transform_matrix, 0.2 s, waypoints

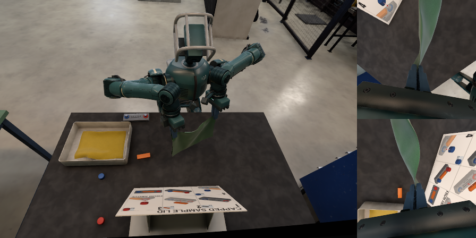R 461 -236 258, 20 5 -98, 96 20 20, 3. L 418 -19 257, 20 4 -98, -96 -18 -20, 3. Base. Camera 818 -375 863, -56 24 -79, 32 95 6
right matrix: -0.202 0.959 0.198 0.461 0.979 0.197 0.046 -0.236 0.005 0.203 -0.979 0.258; gripper: 0.003
left matrix: 0.189 -0.962 0.196 0.418 -0.982 -0.184 0.045 -0.019 -0.007 -0.201 -0.980 0.257; gripper: 0.003
base: 0.000 0.000 0.000

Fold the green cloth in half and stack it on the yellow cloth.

right matrix: -0.282 0.933 0.223 0.470 0.959 0.275 0.063 -0.281 -0.003 0.232 -0.973 0.263; gripper: 0.000
left matrix: 0.271 -0.935 0.227 0.407 -0.963 -0.264 0.062 -0.066 0.002 -0.235 -0.972 0.261; gripper: 0.002
